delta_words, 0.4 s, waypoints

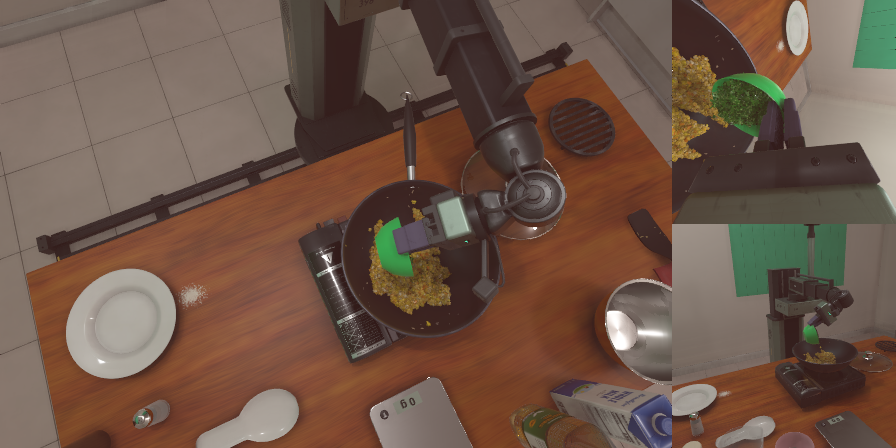R 124 526 136, -81 56 -17, -55 -83 -10, 6. Camera 840, 3 96 29, 100 -4 0

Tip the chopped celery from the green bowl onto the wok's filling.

R right 24 up 42 away 5 tipnear 2 tipleft 14 close 6
